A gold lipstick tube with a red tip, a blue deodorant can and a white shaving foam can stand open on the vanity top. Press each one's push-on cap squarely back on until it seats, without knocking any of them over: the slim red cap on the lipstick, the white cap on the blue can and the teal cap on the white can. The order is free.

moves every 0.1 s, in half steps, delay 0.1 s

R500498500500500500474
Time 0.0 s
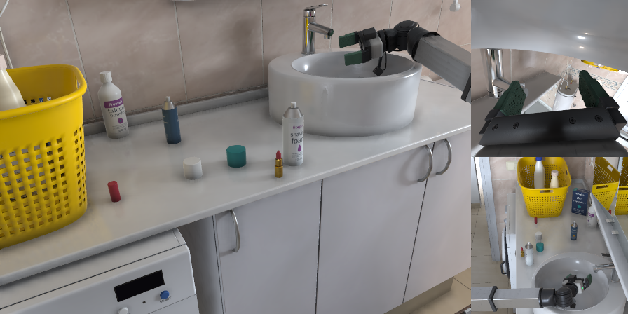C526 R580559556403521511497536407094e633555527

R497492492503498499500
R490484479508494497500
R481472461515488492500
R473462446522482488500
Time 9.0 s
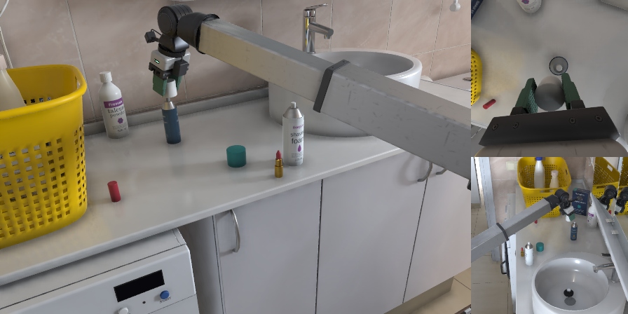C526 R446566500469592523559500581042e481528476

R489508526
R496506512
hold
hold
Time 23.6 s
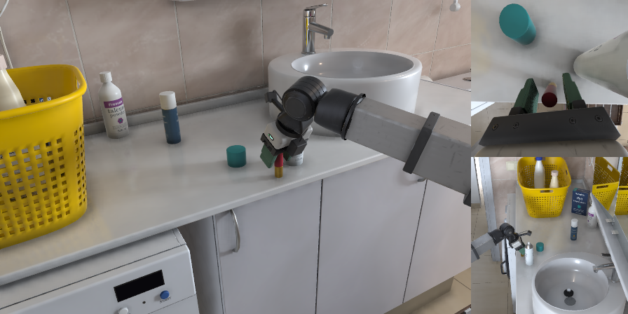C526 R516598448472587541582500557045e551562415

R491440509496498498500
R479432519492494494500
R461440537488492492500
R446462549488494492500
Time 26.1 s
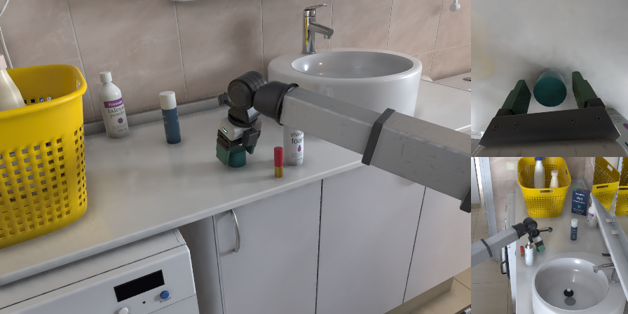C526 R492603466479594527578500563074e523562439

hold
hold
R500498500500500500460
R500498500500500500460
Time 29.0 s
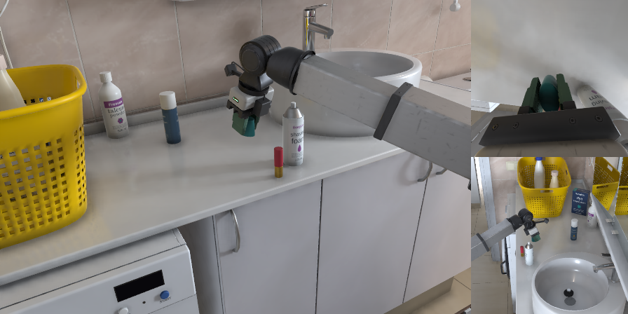C526 R500580461477594525573500568026e530545436

R564404506500492500500
R573414510500490500500
R580436514500492500500
R581462516500492500500
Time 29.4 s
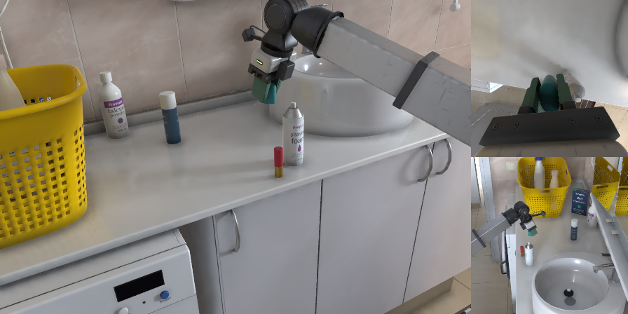C526 R514562463475594524569500573026e542528437

R570492513
R551512510
R530516504
R514510503
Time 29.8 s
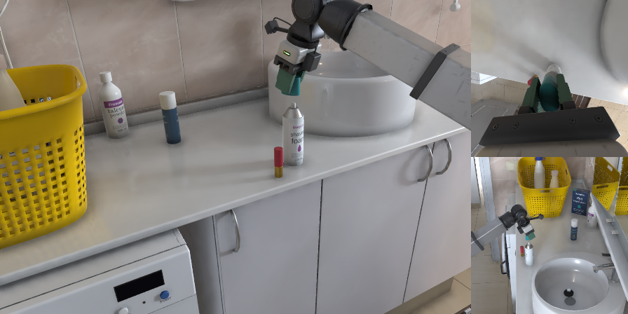C526 R526561465474594523567500575026e556525439

hold
hold
hold
hold
R502498501
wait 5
R500500500
hold
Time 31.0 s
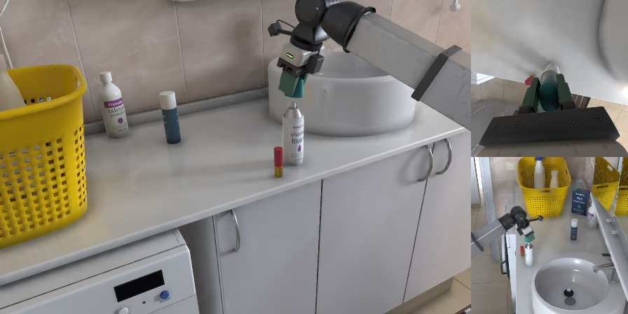C526 R527562465474594523567500574026e557527439

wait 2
R500498500
R501500498
R502504496
R502508496
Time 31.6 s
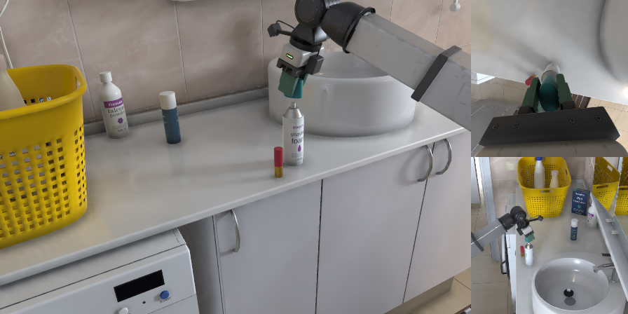C526 R527562464474594523567500574026e557527438

R501516498
R500524500498498499500
R502528501
R502526501500500500490
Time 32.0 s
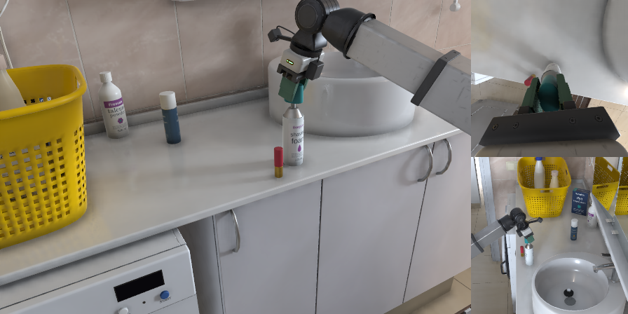C526 R527566464474594523566500575028e557530438

R502522501500500500490
R500518500500500500490
R500514500500500500490
R502512501500500500490
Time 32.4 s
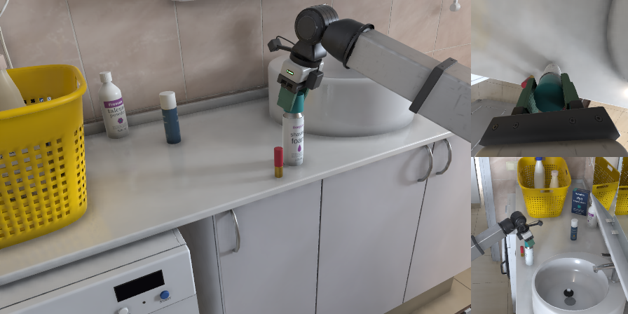C526 R527571464475594523566500575041e557535438

R502510501500500500490
R502510501500500500490
R502510501500500500490
R500512500500500500490
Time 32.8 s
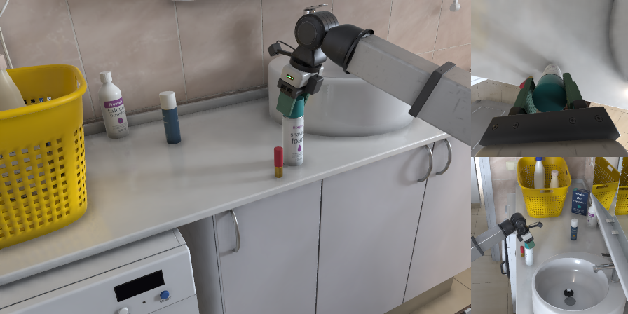C526 R527573464475594523566500575046e557537438

R500514500500500500490
R500516500
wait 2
R500508500
R500500500500500500527
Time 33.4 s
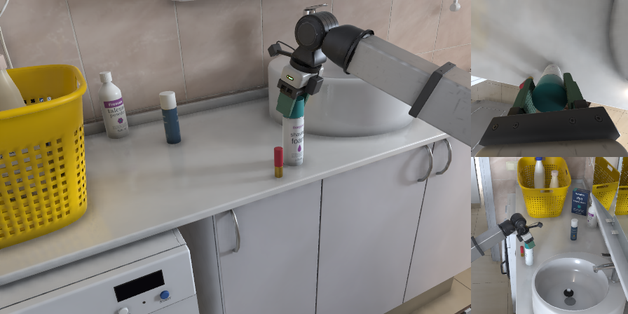C526 R527573464474594523566500575047e557537438

hold
R502496501
hold
hold
hold
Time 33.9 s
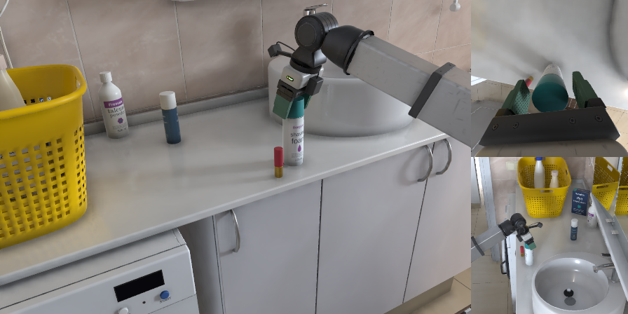C526 R527574464474594523566499575074e558537437

R509486496
R519472485
R532452471
R541436463
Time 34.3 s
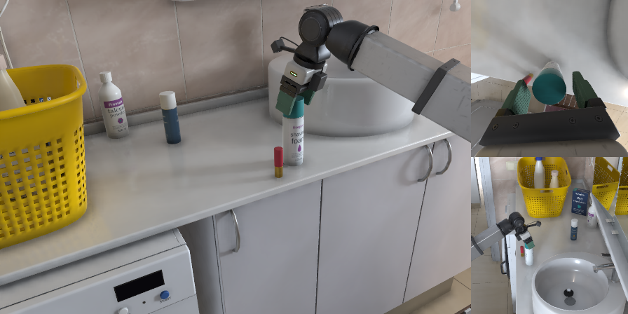C526 R530570462474594523566500575074e559535436

R550420458
R552414455498500499520
R551416456
R547422461
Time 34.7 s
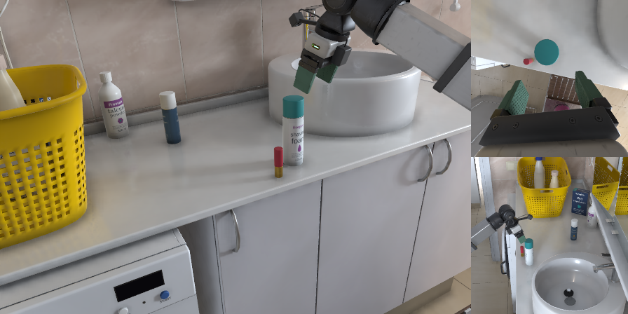C526 R540554452475594523566500575094e568522428

R539436468
R528452476
R516472486
R509486496
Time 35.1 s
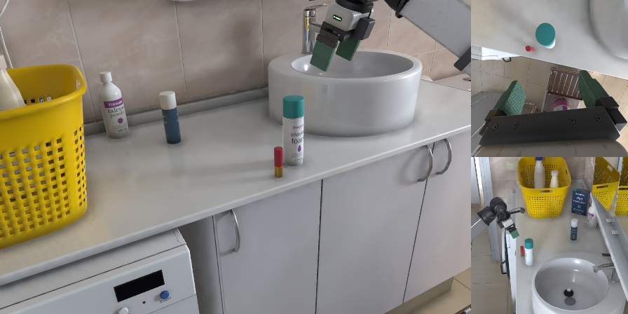C526 R547542447475594523566500575094e575511422

R504494500
hold
R500498500
hold
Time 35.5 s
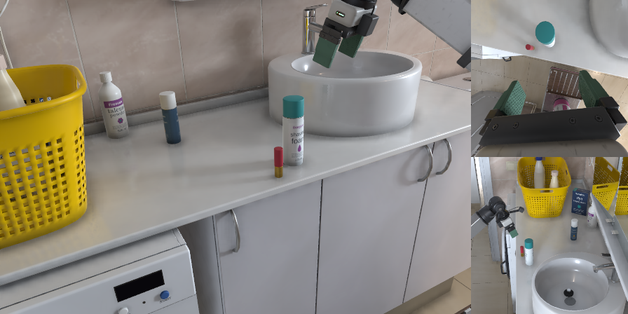C526 R548541446475594523566500575094e576509421

hold
hold
hold
hold
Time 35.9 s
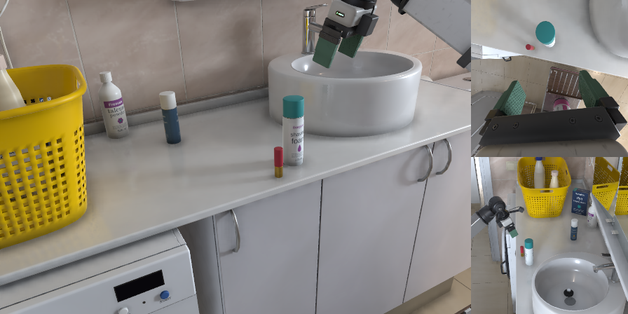C526 R548541446475594523566500575094e576509421

hold
hold
hold
hold
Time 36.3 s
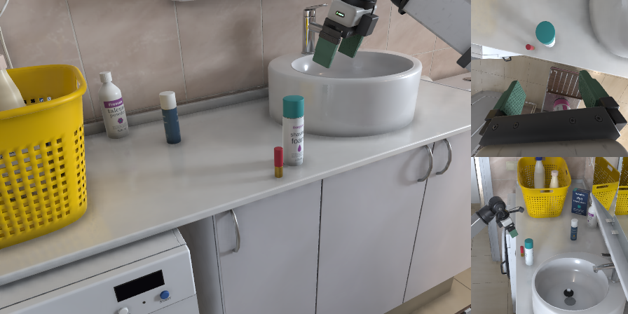C526 R548541446475594523566500575094e576509421

done
